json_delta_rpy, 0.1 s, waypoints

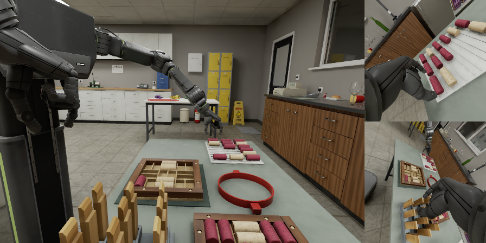R 452 -300 243, 0 0 -100, 34 94 0, 15, tips 12 20 104, 13 60 105, 5 36 62, -9 34 55, -18 32 50. L 559 403 62, 0 0 -100, -95 -32 0, 36, tips 13 -6 105, 13 -72 106, 6 -37 62, -8 -34 55, -18 -32 50. Base. Camera 709 -477 301, -33 92 -21, 94 34 2

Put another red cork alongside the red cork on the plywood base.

{"right": {"position": {"x": 0.4, "y": -0.7, "z": -0.4}, "rotation": {"roll": 0.0, "pitch": -0.3, "yaw": 0.3}, "grip": 0.18, "thumb": {"thumb_x": 0.2, "thumb_y": 1.4, "thumb_z": 0.1}, "index": {"index_x": -0.3, "index_y": -1.0, "index_z": 0.0}, "middle": {"middle_x": 0.0, "middle_y": 0.4, "middle_z": -0.2}, "ring": {"ring_x": 0.0, "ring_y": 0.0, "ring_z": 0.1}, "little": {"little_x": 0.6, "little_y": 0.1, "little_z": -0.5}}, "left": {"position": {"x": -0.2, "y": -1.2, "z": -30.2}, "rotation": {"roll": -0.1, "pitch": 0.1, "yaw": -0.9}, "grip": 0.40, "thumb": {"thumb_x": 0.0, "thumb_y": -3.0, "thumb_z": 0.0}, "index": {"index_x": 0.0, "index_y": 3.0, "index_z": 0.0}, "middle": {"middle_x": 0.0, "middle_y": -0.1, "middle_z": -0.2}, "ring": {"ring_x": 0.0, "ring_y": 0.0, "ring_z": 0.1}, "little": {"little_x": 0.2, "little_y": 0.0, "little_z": 0.1}}, "base": {"forward": 0.0, "left": 0.1, "turn_left": 0.0}}
